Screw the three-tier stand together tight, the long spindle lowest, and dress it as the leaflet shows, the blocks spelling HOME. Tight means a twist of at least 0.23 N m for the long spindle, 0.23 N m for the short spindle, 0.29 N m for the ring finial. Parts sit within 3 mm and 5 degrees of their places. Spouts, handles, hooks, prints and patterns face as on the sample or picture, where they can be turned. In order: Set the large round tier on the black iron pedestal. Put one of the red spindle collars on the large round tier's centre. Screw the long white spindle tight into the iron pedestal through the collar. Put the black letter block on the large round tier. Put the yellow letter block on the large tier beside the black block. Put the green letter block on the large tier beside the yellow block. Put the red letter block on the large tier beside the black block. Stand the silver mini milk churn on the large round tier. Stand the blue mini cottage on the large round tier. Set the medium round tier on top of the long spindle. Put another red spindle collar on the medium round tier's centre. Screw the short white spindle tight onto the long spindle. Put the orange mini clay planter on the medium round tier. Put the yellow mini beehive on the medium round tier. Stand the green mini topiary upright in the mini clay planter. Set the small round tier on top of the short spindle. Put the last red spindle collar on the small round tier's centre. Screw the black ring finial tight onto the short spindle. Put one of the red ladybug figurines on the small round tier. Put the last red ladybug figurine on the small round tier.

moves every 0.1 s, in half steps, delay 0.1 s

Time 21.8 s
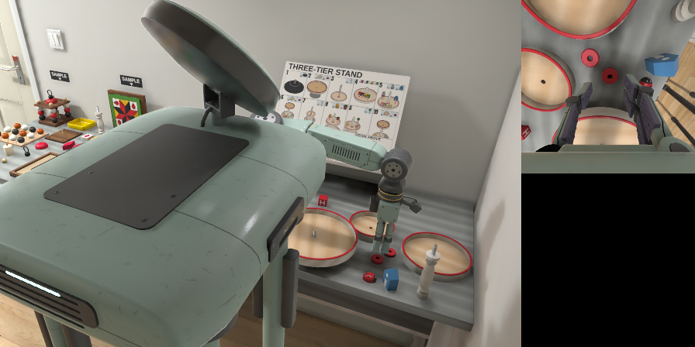C530 R587689486499600501480501402052e505620521

hold
hold
hold
hold
R499512502
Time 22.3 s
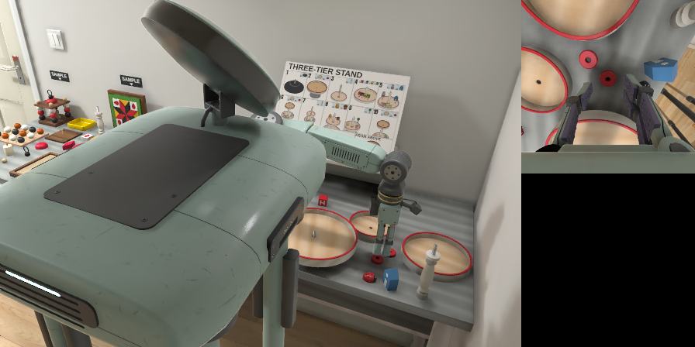C530 R588690486500600500483500401052e505621521

R499526502
R499544502
R500552500
R500546500
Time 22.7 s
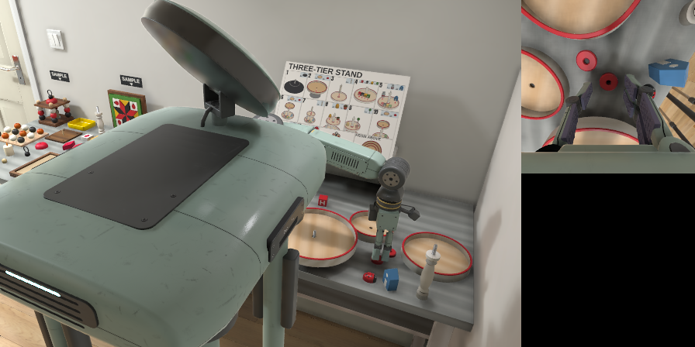C530 R588696486500600500483500401052e505623522

R501530498
R500514500
hold
hold
